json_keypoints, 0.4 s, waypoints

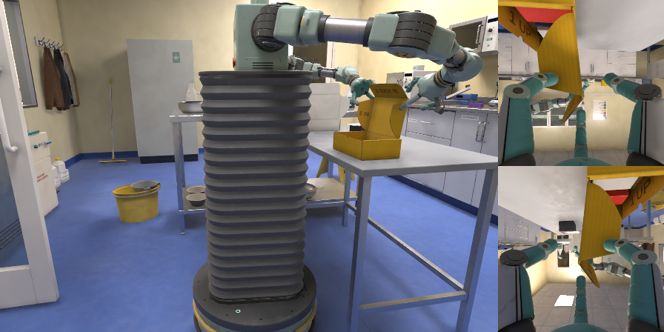R 578 -91 1019, -4 88 -48, -87 21 45, 80, tips 0 -48 147, 41 24 147, -41 24 147. L 552 173 1020, 12 -87 -48, 81 37 -45, 80, tips 0 48 147, 41 -24 147, -41 -24 147. Base. Camera -108 -1169 1071, 7 97 -25, 100 -8 -1
{"right": {"points": [582.9, -196.7, 1076.9, 621.1, -101.7, 996.8, 534.8, -81.1, 1042.1], "thumb": [0.0, -48.2, 146.7], "index": [41.1, 23.8, 146.9], "middle": [-41.3, 23.9, 146.6]}, "left": {"points": [537.5, 277.2, 1077.5, 592.9, 191.5, 997.2, 512.1, 154.8, 1042.3], "thumb": [0.0, 48.0, 146.7], "index": [41.2, -23.8, 146.5], "middle": [-41.4, -23.7, 146.7]}, "base": [0.0, 0.0, 0.000]}

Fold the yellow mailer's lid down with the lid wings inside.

{"right": {"points": [573.4, -160.7, 1085.2, 602.4, -65.4, 1001.9, 508.9, -59.6, 1035.3], "thumb": [0.0, -48.0, 146.7], "index": [41.5, 23.9, 146.9], "middle": [-41.2, 23.6, 146.9]}, "left": {"points": [531.4, 242.1, 1084.3, 579.7, 154.3, 1001.5, 488.7, 129.7, 1034.9], "thumb": [0.0, 48.1, 146.3], "index": [41.6, -23.9, 146.5], "middle": [-41.4, -24.3, 146.7]}}
